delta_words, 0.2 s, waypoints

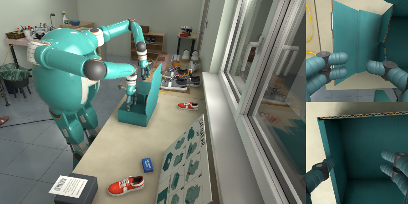R -101 612 1010, 0 100 -4, 25 4 97, 72, tips 0 -44 146, 12 45 146, -12 45 146. L -18 540 1290, 19 98 -4, -26 1 -96, 24, tips 0 21 130, 12 -20 130, -12 -20 130. Base. Camera 1476, 3 49 87, 100 -6 0

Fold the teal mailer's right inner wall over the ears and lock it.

R down 2 away 1 tipaway 1 close 4t500504500i500499500m500499500 L down 1 close 1i500500500m500500500 B500500500
